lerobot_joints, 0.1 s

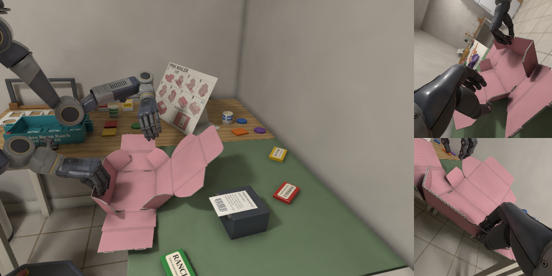R joints -38 -12 -17 103 -53 -56 63, 371 18 50, 36 5 -93, 92 12 37, 0, tips 16 37 124, 22 50 126, 4 49 124, -13 47 122, -28 49 110. L joints 23 35 3 66 59 -110 -112, 511 219 120, 28 -35 -89, 17 93 -32, 38, tips 15 -21 124, 21 -73 125, 4 -74 125, -12 -74 121, -27 -76 109. Torso joints 620. Base. Camera 579 -648 554, 14 88 -45, 99 -14 4
{"right_j1.pos": -38.4, "right_j2.pos": -12.0, "right_j3.pos": -17.3, "right_j4.pos": 103.3, "right_j5.pos": -53.2, "right_j6.pos": -56.4, "right_j7.pos": 63.2, "right_grip.pos": 0, "right_thumb_x.pos": 16.1, "right_thumb_y.pos": 37.3, "right_thumb_z.pos": 123.9, "right_index_x.pos": 22.1, "right_index_y.pos": 50.2, "right_index_z.pos": 125.7, "right_middle_x.pos": 4.4, "right_middle_y.pos": 49.5, "right_middle_z.pos": 124.1, "right_ring_x.pos": -13.0, "right_ring_y.pos": 47.5, "right_ring_z.pos": 121.6, "right_little_x.pos": -27.9, "right_little_y.pos": 48.7, "right_little_z.pos": 109.6, "left_j1.pos": 23.2, "left_j2.pos": 34.5, "left_j3.pos": 2.5, "left_j4.pos": 65.6, "left_j5.pos": 58.6, "left_j6.pos": -109.7, "left_j7.pos": -112.4, "left_grip.pos": 39, "left_thumb_x.pos": 14.9, "left_thumb_y.pos": -20.8, "left_thumb_z.pos": 124.1, "left_index_x.pos": 20.9, "left_index_y.pos": -73.1, "left_index_z.pos": 125.3, "left_middle_x.pos": 3.8, "left_middle_y.pos": -73.7, "left_middle_z.pos": 125.0, "left_ring_x.pos": -12.4, "left_ring_y.pos": -73.7, "left_ring_z.pos": 121.5, "left_little_x.pos": -27.4, "left_little_y.pos": -75.6, "left_little_z.pos": 109.2, "t1.pos": 620.5, "forward.pos": 0.0, "left.pos": 0.0, "turn_left.pos": 0.0}

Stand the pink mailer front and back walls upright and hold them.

{"right_j1.pos": -38.4, "right_j2.pos": -12.0, "right_j3.pos": -17.4, "right_j4.pos": 103.3, "right_j5.pos": -53.1, "right_j6.pos": -56.5, "right_j7.pos": 63.2, "right_grip.pos": 0, "right_thumb_x.pos": 18.0, "right_thumb_y.pos": 64.8, "right_thumb_z.pos": 111.1, "right_index_x.pos": 18.8, "right_index_y.pos": 32.4, "right_index_z.pos": 117.5, "right_middle_x.pos": 4.2, "right_middle_y.pos": 44.3, "right_middle_z.pos": 121.6, "right_ring_x.pos": -11.8, "right_ring_y.pos": 43.7, "right_ring_z.pos": 119.6, "right_little_x.pos": -27.8, "right_little_y.pos": 48.6, "right_little_z.pos": 109.5, "left_j1.pos": 22.6, "left_j2.pos": 37.4, "left_j3.pos": 1.6, "left_j4.pos": 56.1, "left_j5.pos": 58.9, "left_j6.pos": -108.3, "left_j7.pos": -118.4, "left_grip.pos": 39, "left_thumb_x.pos": 15.0, "left_thumb_y.pos": -21.0, "left_thumb_z.pos": 124.3, "left_index_x.pos": 20.9, "left_index_y.pos": -73.7, "left_index_z.pos": 125.2, "left_middle_x.pos": 3.8, "left_middle_y.pos": -73.2, "left_middle_z.pos": 125.0, "left_ring_x.pos": -12.4, "left_ring_y.pos": -73.6, "left_ring_z.pos": 121.5, "left_little_x.pos": -27.4, "left_little_y.pos": -75.5, "left_little_z.pos": 109.2, "t1.pos": 620.5, "forward.pos": 0.0, "left.pos": 0.0, "turn_left.pos": 0.0}
